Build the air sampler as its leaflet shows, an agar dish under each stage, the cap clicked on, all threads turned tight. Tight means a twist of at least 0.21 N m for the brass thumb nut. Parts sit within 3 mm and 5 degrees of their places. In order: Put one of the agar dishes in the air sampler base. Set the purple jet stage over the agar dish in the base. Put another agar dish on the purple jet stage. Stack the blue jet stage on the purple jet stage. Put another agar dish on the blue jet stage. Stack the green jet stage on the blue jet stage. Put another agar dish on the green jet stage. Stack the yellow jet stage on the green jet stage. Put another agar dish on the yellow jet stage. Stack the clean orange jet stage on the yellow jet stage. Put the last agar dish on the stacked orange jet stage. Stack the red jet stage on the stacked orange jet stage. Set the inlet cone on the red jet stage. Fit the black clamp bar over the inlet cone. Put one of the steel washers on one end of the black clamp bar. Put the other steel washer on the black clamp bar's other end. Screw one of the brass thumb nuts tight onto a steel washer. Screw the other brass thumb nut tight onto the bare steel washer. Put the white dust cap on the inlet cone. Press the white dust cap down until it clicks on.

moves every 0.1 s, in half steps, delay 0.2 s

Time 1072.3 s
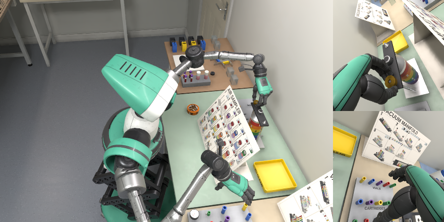C546 R567736370499600500597501475096t515488623i521606624m504606625r487607622l472604602e491731326 L622743502500600500471500596021t519470624i524434625m505436624r490457556l478458551e542711553

hold
hold
Lt493478492m501508497
hold
L498500500500504502500
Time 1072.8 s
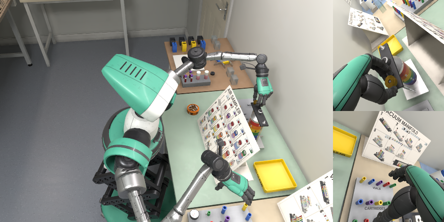C546 R567736370499600500597501475096t515488623i521606624m504606625r487607622l472604602e491731326 L622743502500600500485500599021t518470624i524433625m505436624r490457556l478458551e545711551

L496500499500516502500e510494486
L496500499500528500500t492478492
L498500498500522500500
hold
hold
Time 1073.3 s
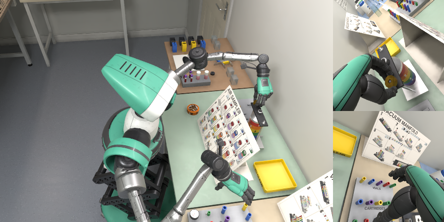C546 R567736370499600500597501475096t515488623i521606624m504606625r487607622l472604602e491731326 L622743501500600500495500600021t517471624i524433625m506436625r490457556l478458551e546710548

hold
hold
L496500501502504500500t494484495i499509498m500506498
Lt498495499i500503500m500502500
L498498500502504500500t500501500i500499500m500499500
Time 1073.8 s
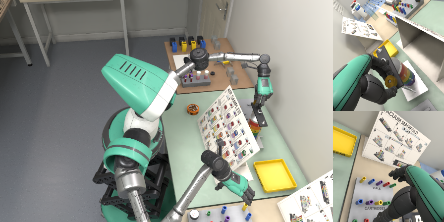C546 R567736370499600500597501475096t515488623i521606624m504606625r487607622l472604602e491731326 L622743501500600499498501600021t517471624i524433625m506436625r490457556l478458551e547710547

L498494500t500501500i500499500
L498476502t499501500i500498500m500498500
L499456506500498500500t499502500i500498500m500498500
L497446519500488500500t499507500i500494500m500494500r500501502l500501501
L495452535500478500500t499507500i499494500m501493500r500502504l501502503e478482517
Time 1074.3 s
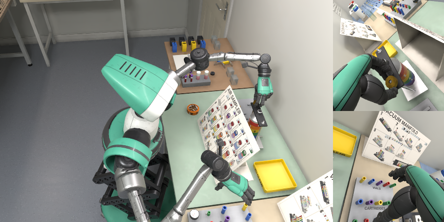C546 R567736370499600500597501475096t515488623i521606624m504606625r487607622l472604602e491731326 L622742501500600500501500600026t517473624i525432625m505434625r490457556l478458551e548710546

L493472549500470500500i499497500r500501503l501502506
L492494558500464500500r500501506l500500504
L493510562500462500500t499501500l500500502
L492514560500462500500r500501505l500500502
L492522558500462500500r500500502
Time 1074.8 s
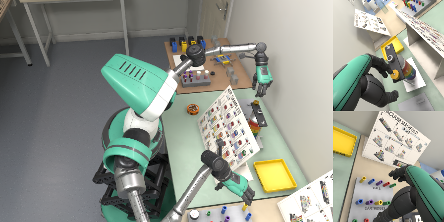C546 R567736370499600500597501475096t515488623i521606624m504606625r487607622l472604602e491731326 L620732511500600500479500598039t516480624i524426625m506426625r490459561l478460556e542708552

L492530558500462500500r500500502
L492542560500462500500l501500501
L492554560500462500500
L492574556502464500500
L493590549502468500500l500501501
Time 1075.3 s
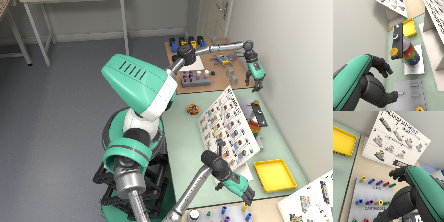C546 R567736370499600500597501475096t515488623i521606624m504606625r487607622l472604602e491731326 L619739528500600500446500584040t515480624i524426625m506426625r490460566l478460558e530715564

L494598539500476500500
L494602527500482500500
L496600517500488500500
L497590510500494498500
L499570506
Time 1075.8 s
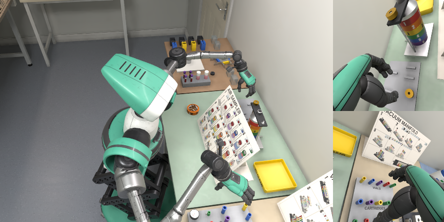C546 R567736370499600500597501475096t515488623i521606624m504606625r487607622l472604602e491731326 L617763540499600500425499567040t515480624i524426625m506426625r490460566l478461559e519725570

L498548502500498500500
L500524500
hold
hold
hold
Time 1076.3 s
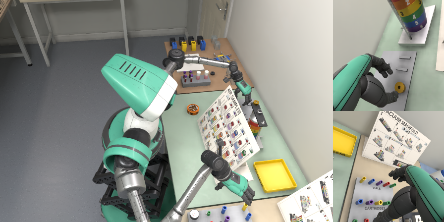C546 R567736370499600500597501475096t515488623i521606624m504606625r487607622l472604602e491731326 L617780541500600500423500564040t515480624i524426625m506426625r490460566l478461559e517728571

L496528503
L495552505
L497550505
L498530502
L498520500
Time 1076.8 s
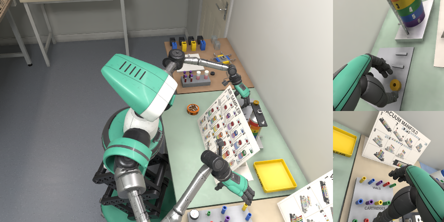C546 R567736370499600500597501475096t515488623i521606624m504606625r487607622l472604602e491731326 L616787542500600500423500564040t515480624i524426625m506426625r490460566l478461559e517728571

L498516500
L500508500
hold
hold
hold
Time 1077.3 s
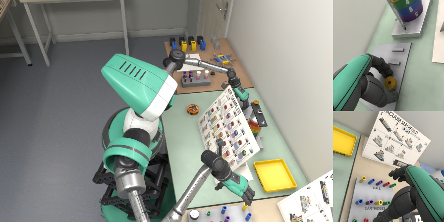C546 R567736370499600500597501475096t515488623i521606624m504606625r487607622l472604602e491731326 L616792542500600500423500564040t515480624i524426625m506426625r490460566l478461559e518728571

Lt500495500i500505500m500505500
hold
Lt500495500i500505500m500505500
Lt500496500i500505500m500505500
Lt500496500i500505500m500505500
L500500500t500496500i500506500m500505500
Lt500499500i500501500m500501500
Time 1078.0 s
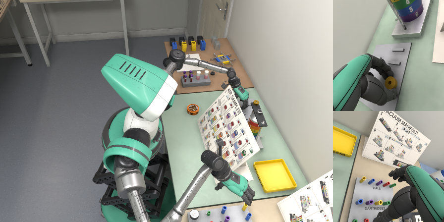C546 R567736370499600500597501475096t515488623i521606624m504606625r487607622l472604602e491731326 L616791542500600500423500564028t515475624i524432626m506432625r490460566l478461559e518728571

Lt500492498i499503499m500502499r500500499l500500499
Lt501485496i499506498m500505498r500500497l501500497
Lt501482495i499508498m500507497
L500488500i499508497m500508497r500500497l501499497
L500466500t502483495i499510497m499509497r500500497
L500440498l501499498
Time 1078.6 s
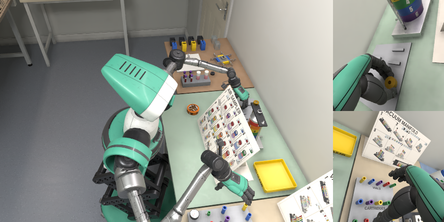C546 R567736370499600500597501475096t515488623i521606624m504606625r487607622l472604602e491731326 L616792542500600500423500564023t515472624i524435626m506435625r490460564l479461557e518728571

L501420494500496500500r500500497l500500498
L502406488500492500500
L501398482500490500500r500499497l500500498
L502396473500484500500
L503396465500478500500
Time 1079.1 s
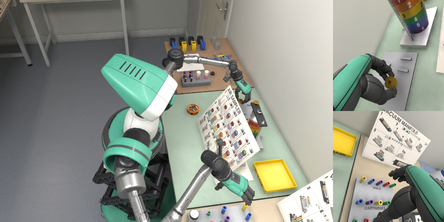C546 R567736370499600500597501475096t515488623i521606624m504606625r487607622l472604602e491731326 L616775541500600500421500562022t515472624i524436625m506435625r490460560l479460554e517728571

L504402455502472502500r500499498l500499499
L506414447502468502500
L506426443500464500500
L506440443500462500500r499499499l500499499
L506450443500462500500e530468482
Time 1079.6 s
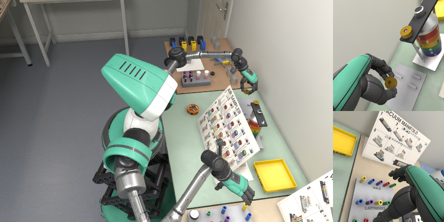C546 R567736370499600500597501475096t515488623i521606624m504606625r487607622l472604602e491731326 L617749531500600501410499543022t515472624i524436625m506435625r490458557l478459552e521723569

L506460443500462500500e529464478
L504468443500462500500
L504478443500462500500
L508478440500464498500
L506484443502464500500
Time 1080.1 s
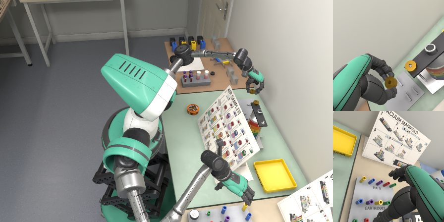C546 R567737370499600500597501475096t515488623i521606624m504606625r487607622l472604602e491731326 L619737517500600500401500512022t515472624i524436625m506435625r490458556l478458551e529716564

L504486445500462500500
L504488443500462500500
L506492443500462500500
L506496443500462500500e538464442
L504498443500464500500e536464438
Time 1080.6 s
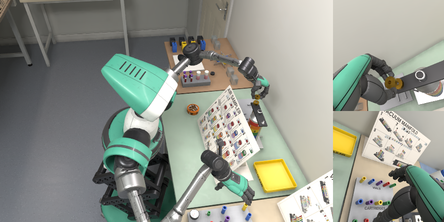C546 R567736370499600500597501475096t515488623i521606624m504606625r487607622l472604602e491731326 L620732499500600500403500474022t515472624i524436625m506435625r490458556l478458551e540707553

L504498443502464500500
L506500443502462500500
L506504443500462500500
L504506445500466498500
L503508451500468498500
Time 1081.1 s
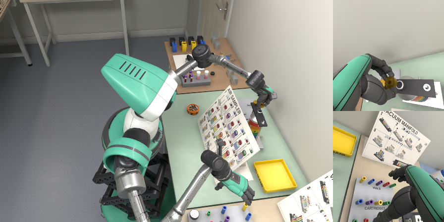C546 R567736370499600500597501475096t515488623i521606624m504606625r487607622l472604602e491731326 L622731484500600501418500442022t515472624i524436625m506435625r490458556l478458551e551699536

L503512461500474500500
L502514471500480500500
L502514484500488500500
L501506494
hold
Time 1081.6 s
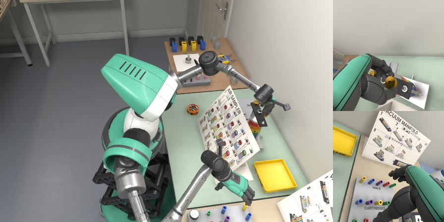C546 R567736370499600500597501475096t515488623i521606624m504606625r487607622l472604602e491731326 L623734471500600500437500422022t515472624i524436625m506435625r490458556l478458551e557698520

hold
L499504492
L498508484
L498510484e501496490
L499510490
